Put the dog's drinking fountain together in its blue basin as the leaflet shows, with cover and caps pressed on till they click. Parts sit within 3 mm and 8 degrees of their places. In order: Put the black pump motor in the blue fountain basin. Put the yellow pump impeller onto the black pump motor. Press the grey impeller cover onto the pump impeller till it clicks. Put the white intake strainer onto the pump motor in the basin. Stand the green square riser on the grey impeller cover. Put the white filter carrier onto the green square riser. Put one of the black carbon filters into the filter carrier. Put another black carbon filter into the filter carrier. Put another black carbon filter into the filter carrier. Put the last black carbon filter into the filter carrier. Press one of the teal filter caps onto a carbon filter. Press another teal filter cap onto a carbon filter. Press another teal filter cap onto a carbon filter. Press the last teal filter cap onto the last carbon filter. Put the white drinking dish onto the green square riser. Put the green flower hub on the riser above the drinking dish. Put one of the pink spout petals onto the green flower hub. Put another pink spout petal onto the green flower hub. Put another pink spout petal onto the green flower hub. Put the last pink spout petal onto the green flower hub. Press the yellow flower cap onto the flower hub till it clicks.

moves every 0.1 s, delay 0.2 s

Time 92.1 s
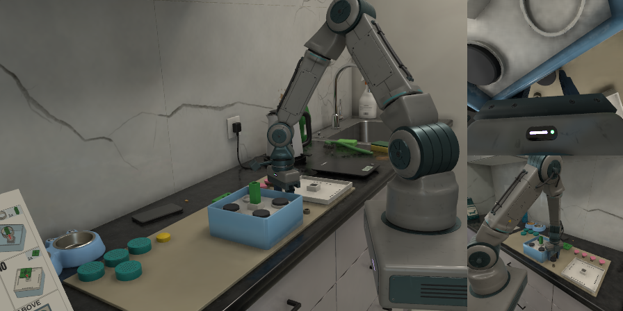C515 R527625552500600500459500591043e572492536

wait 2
R500489500
R500477500
R500464500
R499456500
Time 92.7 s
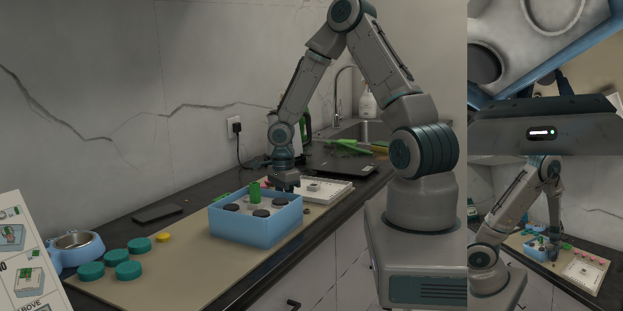C515 R527622552500600500460500591042e575490534

R495453498500503499500
R488456496500507499500
R472471492500517500500
R458487488500526500500
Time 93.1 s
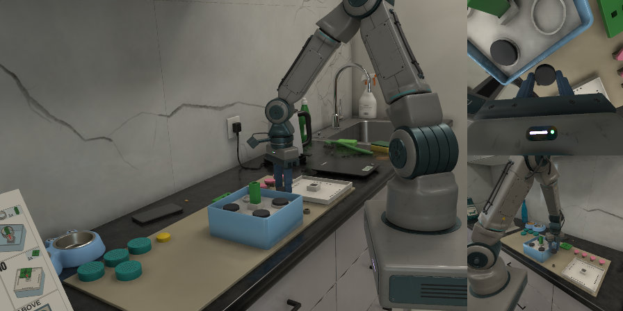C515 R526606552500600500461500592042e581483526

R452497486500529500500
R456501487500527500500
R472508491500518500500e478510507
R486514496500509500500
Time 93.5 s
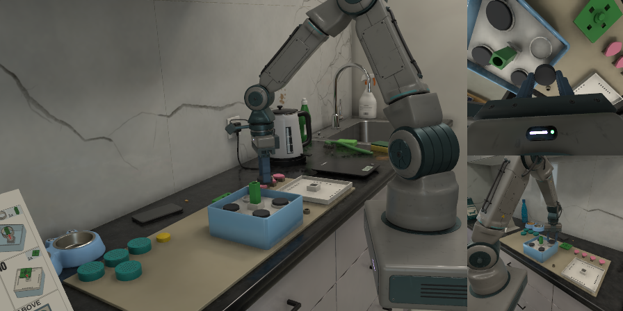C515 R510598548500600500493500600042e573483522

R496511500
hold
hold
hold
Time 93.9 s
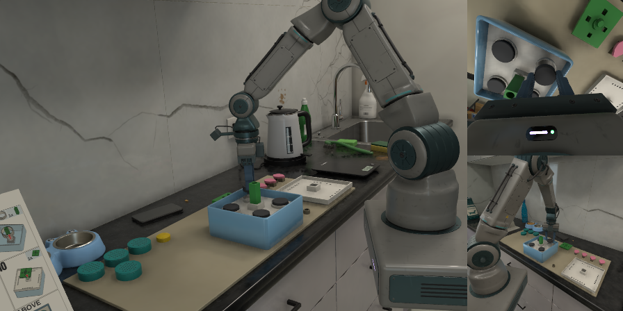C515 R502602546500600500510500599042e566486524

hold
hold
hold
R500509500
R500517500
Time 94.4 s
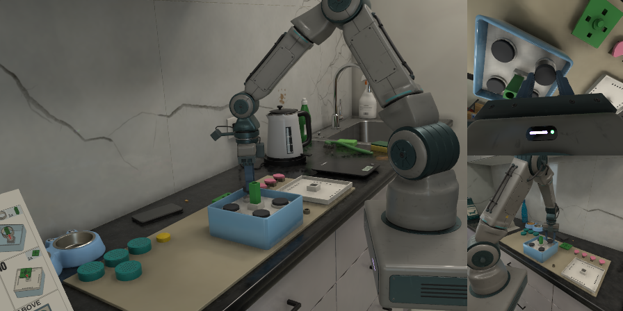C515 R503602546500600500510500599042e566486524

R500516500
R500510500
R500506500
R500506500
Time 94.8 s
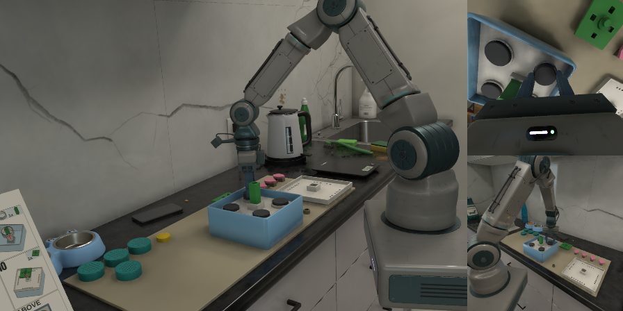C515 R503608546500600500510500599042e564489527

hold
hold
hold
R500501500500500500511
